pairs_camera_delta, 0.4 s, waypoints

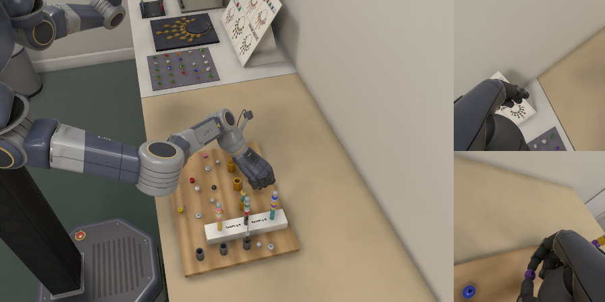R 96 96 1145, 6 66 75, 83 39 -41, 4, tips 18 33 106, 19 59 108, 7 43 72, -10 41 64, -21 39 58. L -148 -480 1184, 1 67 74, -97 18 -15, 96, tips 15 12 123, 21 -106 124, 4 -106 125, -13 -107 122, -28 -104 102. Base. Camera 974, -1 -67 -74

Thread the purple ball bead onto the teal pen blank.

R: position x=-27 y=-38 z=-97 rotation rx=-0.1 ry=-0.1 rz=+0.1 grip=-4 thumb thumb_x=+0 thumb_y=+3 thumb_z=-1 index index_x=+0 index_y=-3 index_z=-1 middle middle_x=+0 middle_y=+0 middle_z=-5 ring ring_x=+0 ring_y=+0 ring_z=-4 little little_x=+1 little_y=+0 little_z=-3 | L: position x=+0 y=+0 z=+0 | base forward=+0 left=+0 turn_left=+0.0
